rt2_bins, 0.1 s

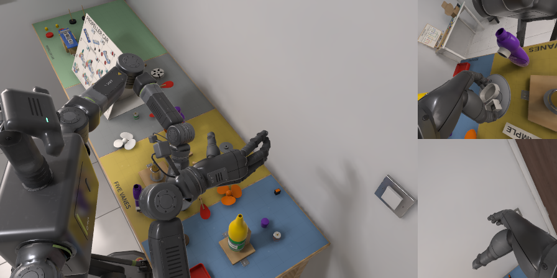R 455 -5 575, 37 90 -24, 92 -31 24, 96, tips 15 -12 123, 21 106 124, 4 106 125, -13 107 122, -28 104 102. L 305 184 75, 14 2 -99, 38 92 7, 62, tips 14 -7 124, 24 -84 125, 6 -84 125, -10 -43 56, -22 -42 51. Base. Camera 345 -496 1168, 6 64 -77, 100 -10 0

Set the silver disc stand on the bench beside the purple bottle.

0 128 128 128 128 128 128 0 128 128 128 128 128 128 128 128 128 128 128 128 128 128 128 117 115 121 123 124 122 128 128 128 128 128 128 128 128 128 128 128 128 128 128 128 128 128 128 128
